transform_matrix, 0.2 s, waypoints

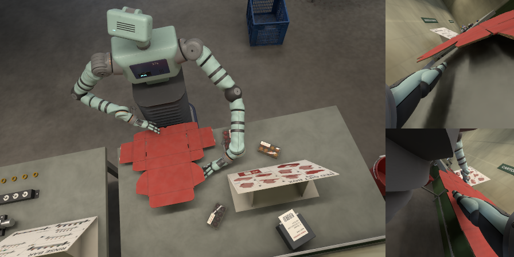R 267 -104 749, 18 26 -95, 55 77 31, 27, tips 46 87 63, 23 121 81, 4 131 83. L 596 216 780, 5 -37 -93, -54 77 -34, 25, tips 47 -87 63, 23 -121 81, 3 -129 86. Base. Camera 971 171 2096, -44 -1 -90, 16 98 -9
right matrix: -0.815 0.549 0.185 0.267 0.579 0.774 0.255 -0.104 -0.003 0.315 -0.949 0.749; gripper: 0.027; thumb: 0.046 0.087 0.063; index: 0.023 0.121 0.081; middle: 0.004 0.131 0.083
left matrix: -0.843 -0.536 0.051 0.596 -0.515 0.774 -0.367 0.216 0.158 -0.336 -0.929 0.780; gripper: 0.025; thumb: 0.047 -0.087 0.063; index: 0.023 -0.121 0.081; middle: 0.003 -0.129 0.086
base: 0.000 0.000 0.000

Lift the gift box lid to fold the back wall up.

right matrix: -0.815 0.552 0.179 0.267 0.580 0.775 0.250 -0.105 -0.001 0.308 -0.952 0.751; gripper: 0.025; index: 0.022 0.120 0.081; middle: 0.003 0.127 0.088
left matrix: -0.904 -0.404 0.144 0.608 -0.427 0.820 -0.381 0.129 0.036 -0.406 -0.913 0.769
base: 0.000 0.000 -0.001
